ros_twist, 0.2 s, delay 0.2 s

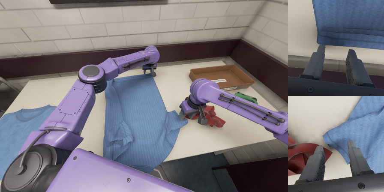R 428 -113 65, 1 0 -100, -47 88 0, 42. L 733 180 63, 41 19 -89, -39 92 2, 40. Base. Head 17 52. Camera 123 22 555, 59 18 -78, 29 -96 0

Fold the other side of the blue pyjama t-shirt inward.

right_twist: {linear: {x: 0.000, y: 0.000, z: 0.000}, angular: {x: -0.01, y: 0.00, z: -0.02}}
right_gripper: {position: 0.042}
left_twist: {linear: {x: 0.003, y: 0.000, z: -0.001}, angular: {x: 0.00, y: 0.00, z: 0.00}}
left_gripper: {position: 0.040}
cmd_vel: {linear: {x: 0.000, y: 0.000}, angular: {z: 0.00}}
head: {pan: 0.00, tilt: 0.00}
